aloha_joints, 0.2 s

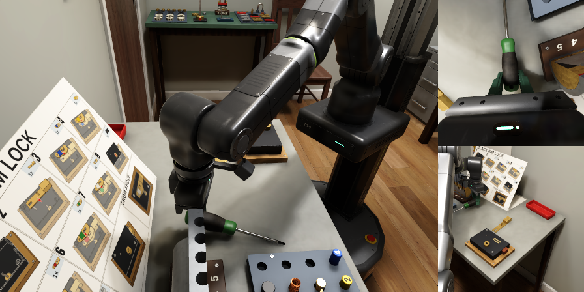R joints -14 64 46 2 72 58, 735 110 37, -3 3 -100, 71 70 0, 32. Torso joints 415. Base. Camera 942 434 489, -50 -65 -58, -81 59 3
[-0.244, 1.112, 0.797, 0.040, 1.256, 1.021, 0.29, 0.415, 0.000, 0.000, 0.000]

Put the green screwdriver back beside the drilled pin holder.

[-0.249, 1.133, 0.826, 0.003, 1.179, 1.038, 0.24, 0.416, 0.000, 0.000, 0.000]
